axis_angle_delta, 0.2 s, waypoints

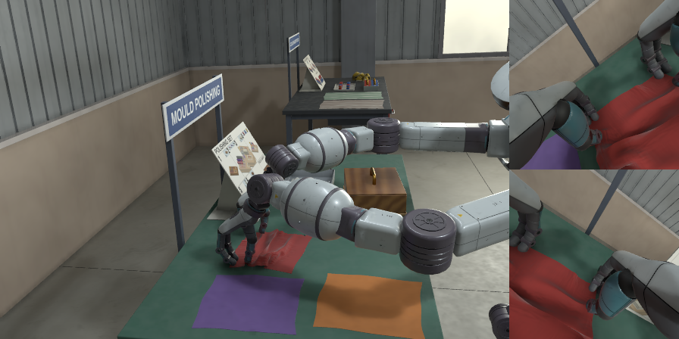R 986 66 22, -9 0 -100, 99 -6 -9, 19, tips 21 38 153, 30 75 154, 6 79 154. L 989 265 22, -9 1 -100, -99 6 9, 21, tips 21 -38 153, 30 -79 154, 6 -79 154. Base. Camera 627 1549 733, 22 -92 -31, -98 -21 -6

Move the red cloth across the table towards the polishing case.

right position: 0.7 -0.1 -0.4; rotation: -0.51 0.68 -0.53 0.2; gripper: 2.3; thumb: 0.0 0.0 0.0; index: 0.0 1.0 0.2; middle: 0.0 -0.1 0.0
left position: 1.2 0.0 -0.4; rotation: 0.86 0.15 0.49 0.2; gripper: 2.4; thumb: 0.0 -0.1 0.0; index: 0.0 -0.7 0.1; middle: 0.0 0.0 0.0
base: 0.0 0.0 0.0
